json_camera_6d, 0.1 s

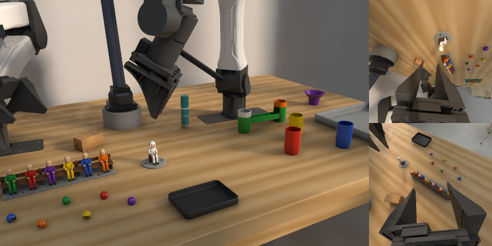R -284 -20 653, 70 71 -9, -35 24 -90, 75. L -53 -25 733, -48 80 37, -17 33 -93, 32. Camera 330, -2 -94 -34
{"right": {"position": [-0.284, -0.020, 0.653], "rotation": [0.617, -0.667, -0.417, -0.353, 0.239, -0.904], "gripper": 0.075}, "left": {"position": [-0.053, -0.025, 0.733], "rotation": [0.863, 0.505, 0.023, -0.169, 0.330, -0.929], "gripper": 0.032}}

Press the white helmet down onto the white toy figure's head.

{"done": true}
